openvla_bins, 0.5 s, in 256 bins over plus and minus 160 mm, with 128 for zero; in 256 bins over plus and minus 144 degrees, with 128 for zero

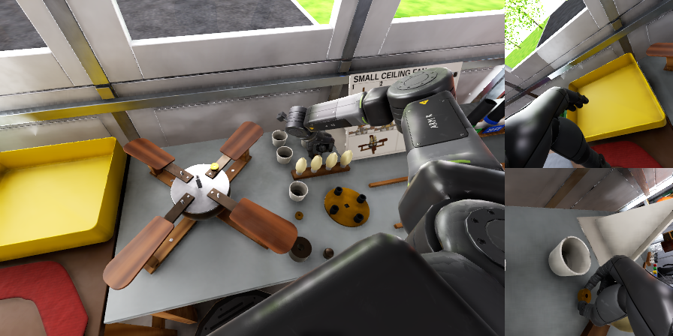R 240 -47 831, 15 75 65, 81 -47 36, 8, tips 15 31 124, 15 63 125, 7 43 71, -10 40 63, -21 39 57. L -523 68 350, 0 61 79, 47 70 -54, 96, tips 15 12 123, 21 -106 124, 4 -106 125, -13 -107 122, -28 -104 102. Base. Head -28 52. Camera 645, 0 -61 -79

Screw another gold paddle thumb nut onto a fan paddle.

98 110 88 128 126 127 0 128 128 128 128 128 128 128 128 125 128 128 124 128 128 126 128 128 128 128 128 128 255 128 128 128 128 128 128 128 128 128 128 128 128 128 128 128 128 128 128 128 128
